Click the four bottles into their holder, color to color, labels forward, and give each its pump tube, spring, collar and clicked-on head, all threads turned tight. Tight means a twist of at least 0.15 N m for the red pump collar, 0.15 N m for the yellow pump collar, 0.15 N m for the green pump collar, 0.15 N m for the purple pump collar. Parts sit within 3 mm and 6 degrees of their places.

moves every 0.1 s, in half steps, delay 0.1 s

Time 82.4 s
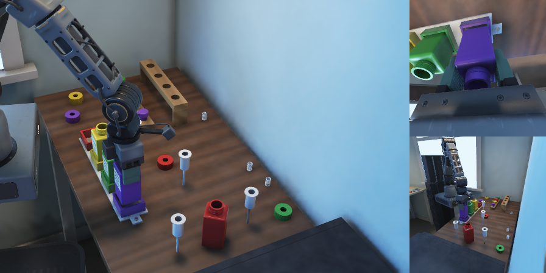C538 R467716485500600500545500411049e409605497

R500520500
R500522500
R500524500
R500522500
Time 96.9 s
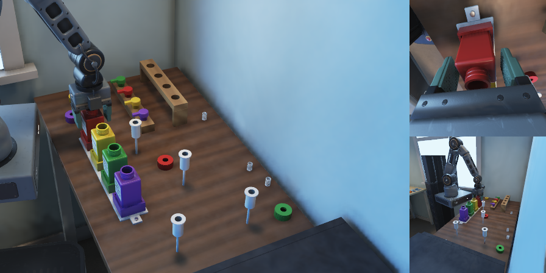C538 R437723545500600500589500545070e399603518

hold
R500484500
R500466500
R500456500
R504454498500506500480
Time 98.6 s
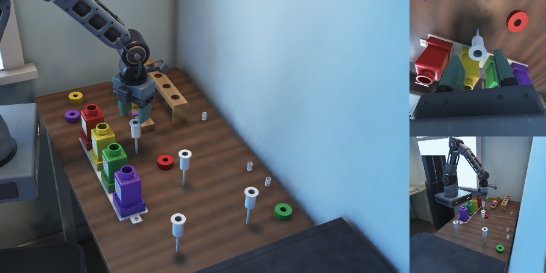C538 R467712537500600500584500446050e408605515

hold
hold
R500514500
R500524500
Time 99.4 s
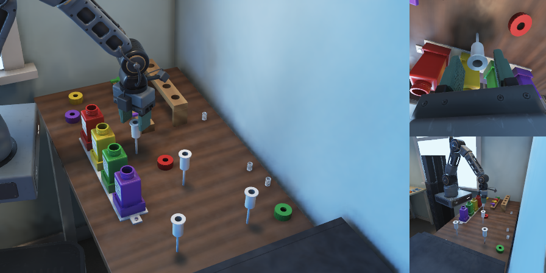C538 R467718537500600500584500445050e412607516

hold
R500502500500500500476
hold
hold
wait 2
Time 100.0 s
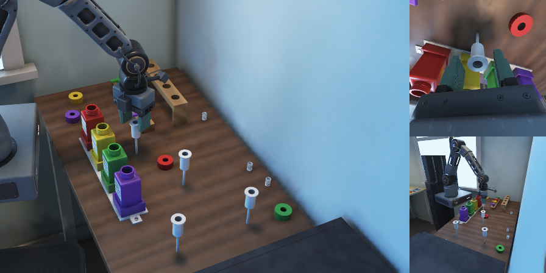C538 R467718537500600500584500445047e412607516

hold
hold
hold
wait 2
R500486500
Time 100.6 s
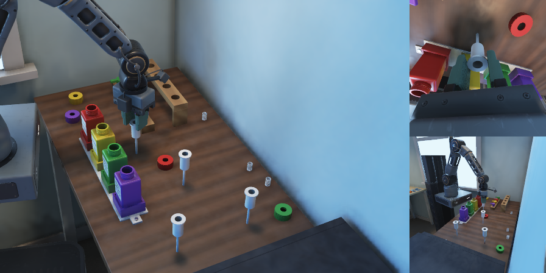C538 R467718537500600500584500445031e412607516

R500466500
R498440499
R498422499
R489410494
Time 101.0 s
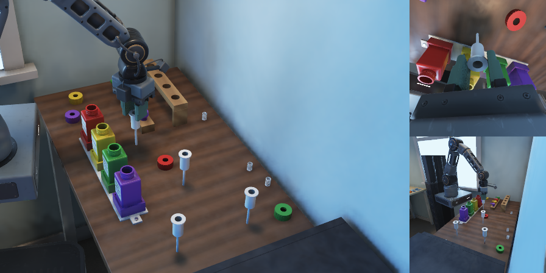C538 R467708537501600500584499445031e407604514

R477408486
R460412477
R443428468
R433450462
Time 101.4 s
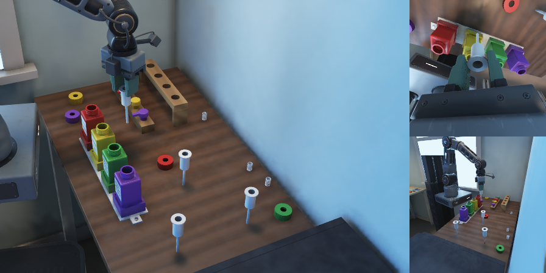C538 R458686532501600500584499446031e386599506

R433476462
R451506472
R470534483
R488550493
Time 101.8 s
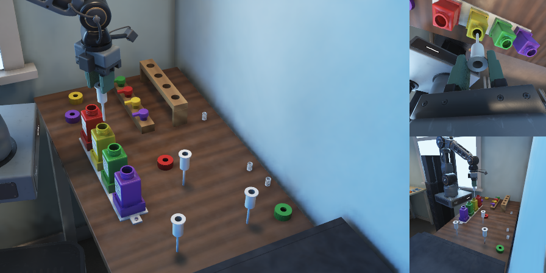C538 R448684526501600500584499446031e375598502

R497556497
R501554498
R500550500
R500540500
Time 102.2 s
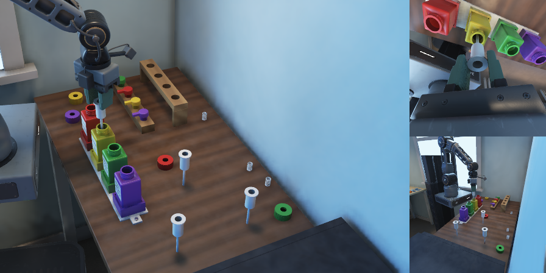C538 R447696525500600500584500445031e379598504

R500528500
R500516500
hold
hold
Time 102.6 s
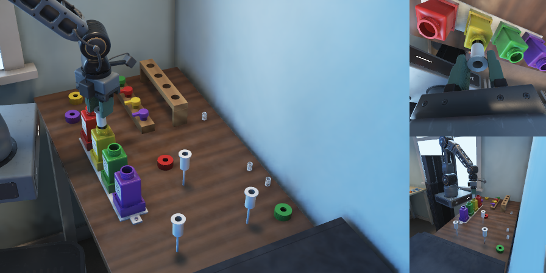C538 R447701525501600500584500445031e383598505

R500504500
R502506501
R503510500
R503512500
R500512500
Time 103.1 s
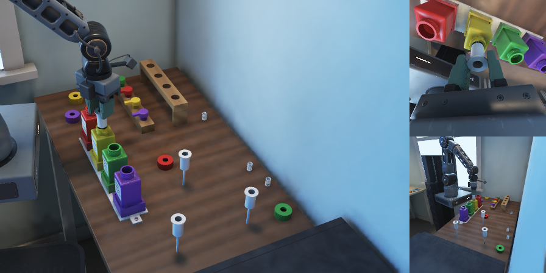C538 R447702525500600500584500445031e384598505

R500512500
R500512500
R500512500
R500512500
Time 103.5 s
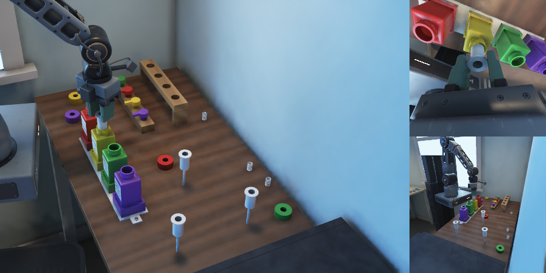C538 R447704526500600500584500445031e386599506

R500512500
R500512500
R500512500
R500512500
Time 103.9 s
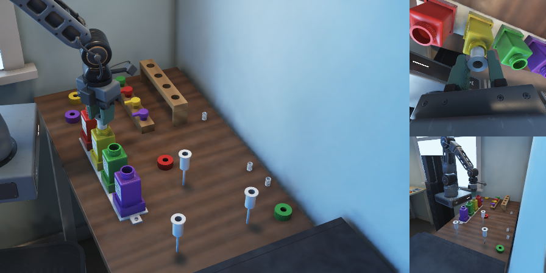C538 R447706526500600500584500445031e388599506

R500512500
R500512500
R500512500
R500512500
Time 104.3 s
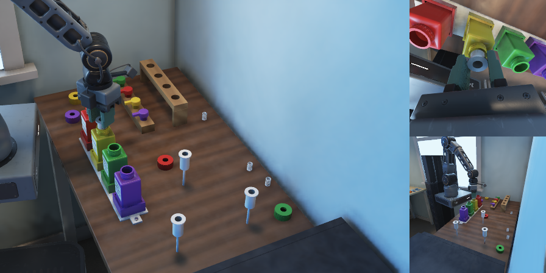C538 R447709526500600500584500445031e390599507

R500512500
R500512500
R500512500
R500512500
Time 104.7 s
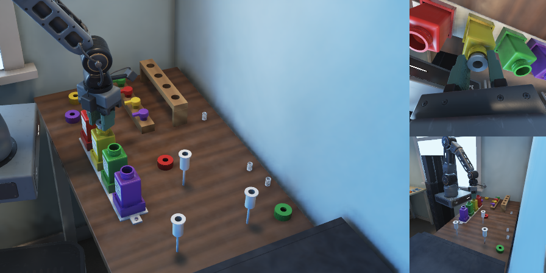C538 R447711526500600500584500445031e391599508

hold
hold
hold
R501502498500500500515
hold
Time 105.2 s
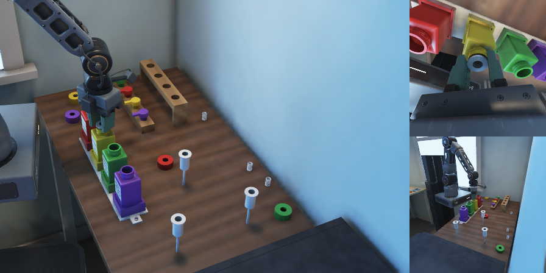C538 R447712526500600500584500445031e392600508

hold
hold
hold
hold
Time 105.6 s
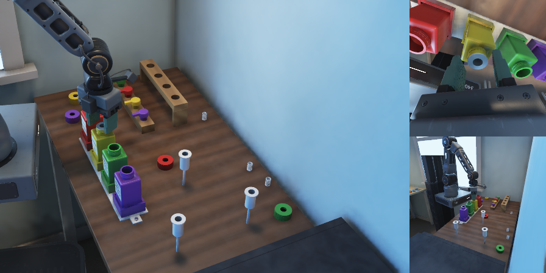C538 R447712525500600500584500445046e392600508

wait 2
R502488501
R507476498500502500504
R531474487500514500500
R560480477500528500500
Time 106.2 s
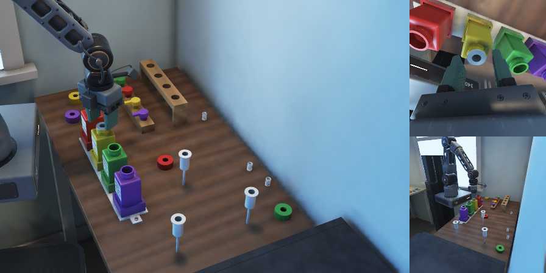C538 R449708525501600500583500444046e390599507

R580492473500536500500
R589498468500542500500
R593502466500542500500
R592502467500542500500
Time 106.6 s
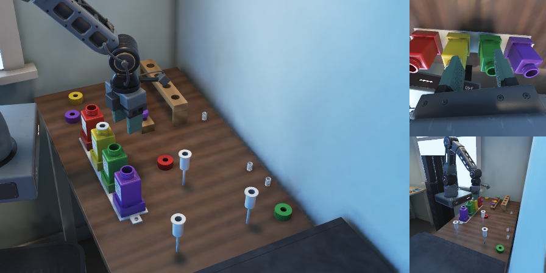C538 R467706519500600500563500423050e400601507

R593502466500544500500
R592504467500542500500
R588506469498540499500
R582512470498538499500
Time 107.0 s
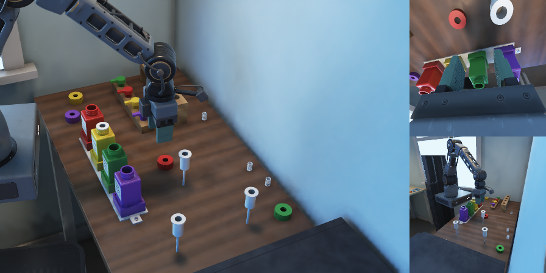C538 R487706511499600500535500406050e416608506

R562520476501530498500
R541526485501522498500
R522526492498516499500
R510524498498508499500
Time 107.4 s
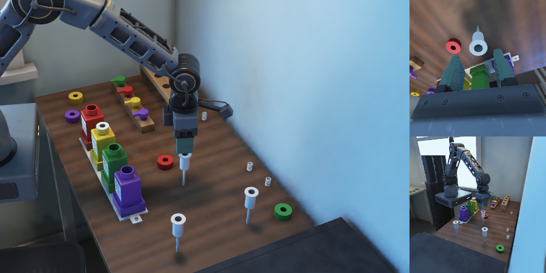C538 R500710507500600500514500401050e427615505

R503516500
hold
hold
hold
R500514500
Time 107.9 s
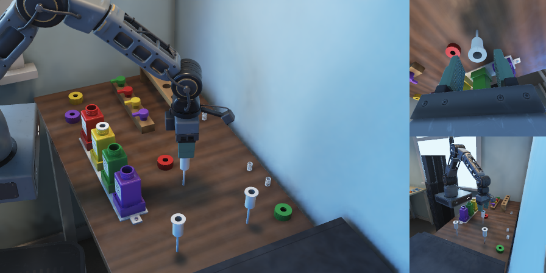C538 R500713507500600500513500401050e429617505

R500526500
R499528502
R499524502
R500514500
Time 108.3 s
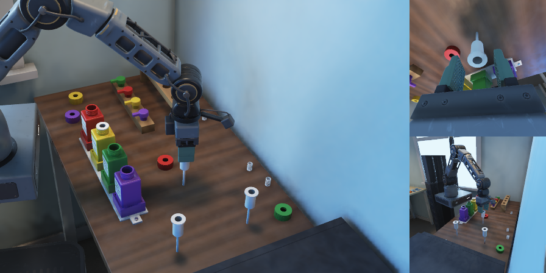C538 R500717507500600500513500401050e430618505

hold
R500502500
R500502500500502500476
hold
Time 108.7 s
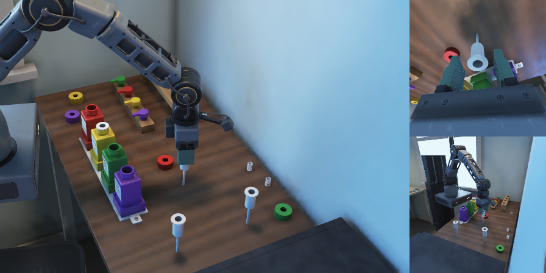C538 R500718507500600500513500401050e431619505

hold
hold
hold
hold
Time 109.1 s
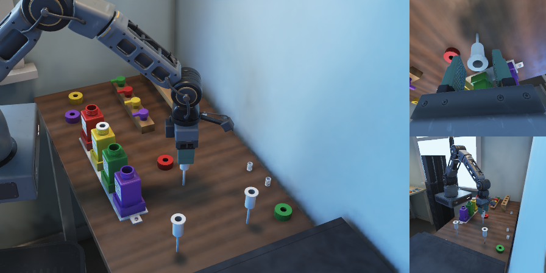C538 R500718507500600500512500401041e431619505

hold
hold
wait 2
R500486500
R500466500
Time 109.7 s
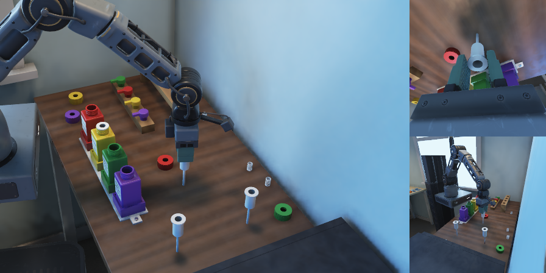C538 R500718507500600500512500401031e431619505

R494440501
R484422500
R464416499
R444420498
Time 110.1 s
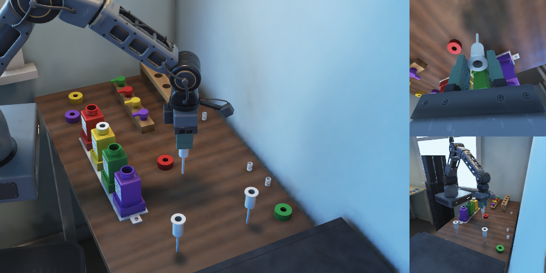C538 R499705507500600500512500401031e425613505

R426430498500500500500
R413444498
R404456496
R402464496
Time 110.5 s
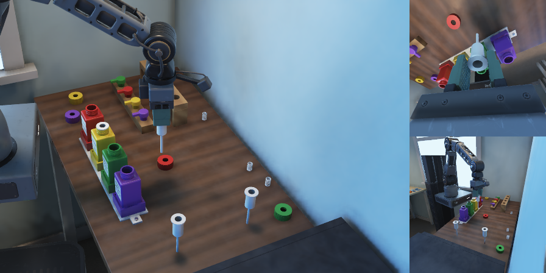C538 R484689506501600500512500401031e406603504

R403474498500500500500
R408486499
R432506498
R459528500499500502500
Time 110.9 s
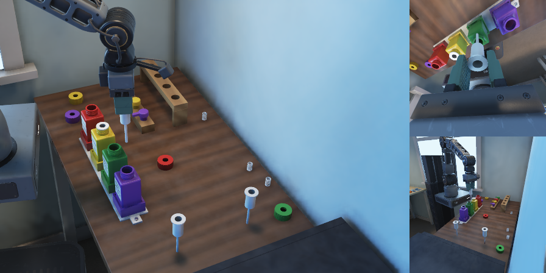C538 R462683506502600500512500401031e384598503

R484546500
R494556501
R500556500
R501550498
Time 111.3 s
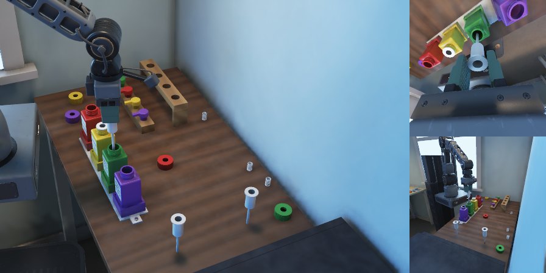C538 R457691506501600499512499401031e383598503

R500540500
R500530500
R500518500
hold
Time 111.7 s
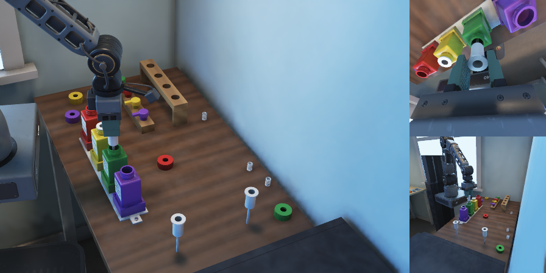C538 R457700506501600499512499401031e389599504

hold
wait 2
R503502500
R504504501
R503510500
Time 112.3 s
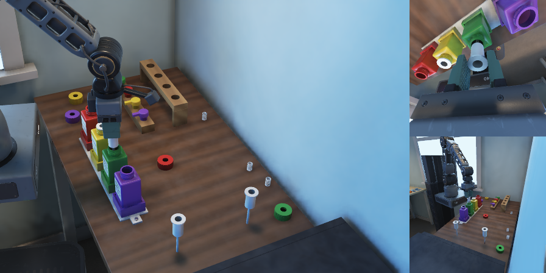C538 R457700505501600499512499401031e389599504

R500512500
R500512500
R500512500
R500512500
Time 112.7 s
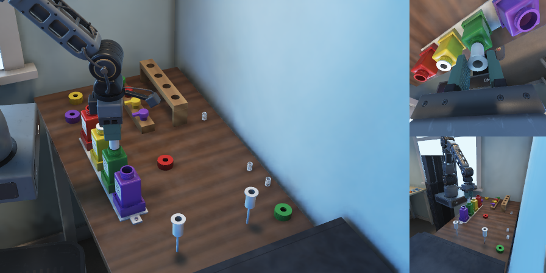C538 R457702506501600499512499401031e391599504

R500512500
R500512500
R500512500
R500512500
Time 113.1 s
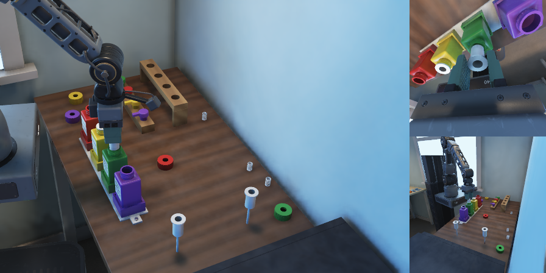C538 R457705506501600499512499401031e393599504

R500512500
R500514500
R500514500
R500512500
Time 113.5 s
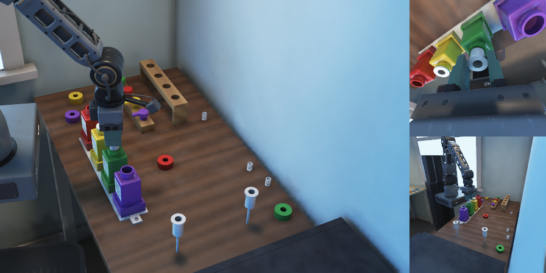C538 R457707506501600499512499401031e394600504

R500512500
R500512500
R500512500
R500512500
